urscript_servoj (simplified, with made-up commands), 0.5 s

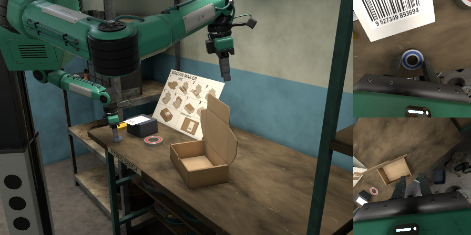R joints 74 47 -66 97 76 -93 47, 646 -262 436, 17 7 -98, 0 -100 -8, 30. L joints -32 27 -18 118 9 -74 41, 235 262 20, 9 0 -100, 22 -98 2, 50. Torso joints 915. Base. Camera 431 -1245 669, 6 94 -35, 100 -7 -1
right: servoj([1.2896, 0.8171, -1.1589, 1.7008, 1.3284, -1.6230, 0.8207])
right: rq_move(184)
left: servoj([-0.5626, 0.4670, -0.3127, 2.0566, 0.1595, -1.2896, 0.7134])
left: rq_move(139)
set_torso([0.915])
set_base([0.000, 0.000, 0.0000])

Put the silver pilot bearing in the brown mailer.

right: servoj([1.2894, 0.8175, -1.1589, 1.7017, 1.3284, -1.6230, 0.8212])
left: servoj([-0.5729, 0.4783, -0.3013, 2.1155, 0.1685, -1.3377, 0.7191])
left: rq_move(162)
set_base([0.000, 0.000, 0.0003])
